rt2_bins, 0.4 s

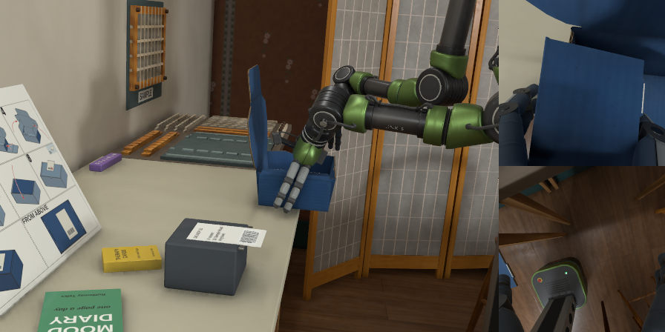R 383 -412 818, 14 5 -99, -22 -97 -8, 126, tips 0 -103 126, 12 102 129, -12 102 129. L 464 88 821, 36 7 -93, 4 -100 -6, 121, tips 0 70 145, 12 -69 147, -12 -68 147. Base. Camera 377 1386 1209, 13 -96 -24, -99 -14 6

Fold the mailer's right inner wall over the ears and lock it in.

0 128 140 75 132 134 134 0 128 128 128 128 128 128 128 128 128 128 128 128 128 128 128 11 128 128 128 128 128 128 128 127 128 128 128 128
